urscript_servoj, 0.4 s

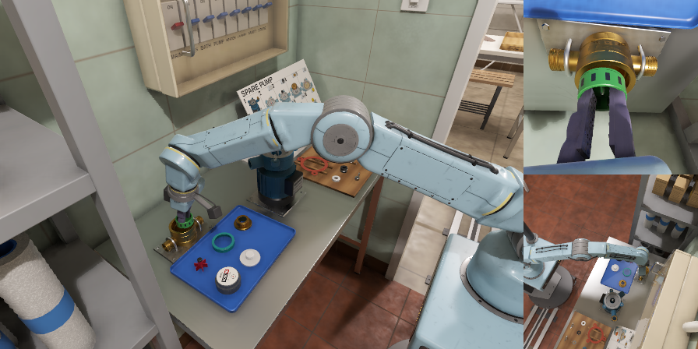R joints -21 62 6 51 -24 64 -11, 732 287 87, 20 7 -98, -35 94 0, 15. Torso joints 501. Camera 225 606 625, 50 -64 -59, -80 -60 -3
servoj([-0.3674, 1.0881, 0.1024, 0.8906, -0.4272, 1.1184, -0.1943])
rq_move(202)
set_torso([0.501])

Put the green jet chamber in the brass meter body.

servoj([-0.3694, 1.1365, 0.1123, 0.7944, -0.4409, 1.1744, -0.2554])
rq_move(191)
